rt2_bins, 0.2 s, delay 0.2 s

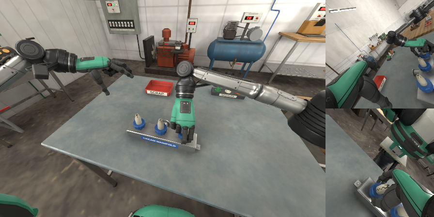R 390 -35 80, 0 1 -100, -100 -4 0, 42, tips 17 18 124, 24 74 125, 6 74 125, -10 43 56, -22 42 51. L 497 234 213, 23 -38 -89, -48 75 -45, 96, tips 15 12 123, 24 -105 124, 6 -106 125, -10 -40 66, -21 -39 60. Base. Head 7 35. Camera 147 11 430, 72 11 -69, 13 -99 -2

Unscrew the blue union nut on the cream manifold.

0 128 128 128 128 128 128 184 128 128 128 128 128 128 128 128 128 128 128 128 128 128 128 128 128 128 128 128 128 0 128 128 128 128 128 128 128 128 128 128 128 128 128 128 128 128 128 128 128 128
